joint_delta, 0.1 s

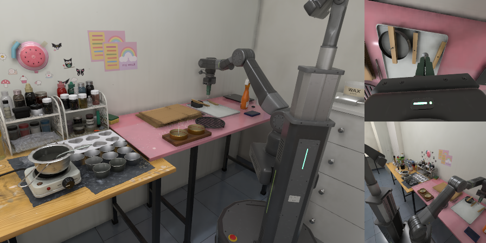R joints -38 59 36 0 86 -20, 650 381 872, 0 0 -100, 85 -53 0, 2. Torso joints 327. Base. Camera -1077 441 1292, 93 7 -36, 9 -99 5

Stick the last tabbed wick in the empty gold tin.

R469432597500473480501 B500500500
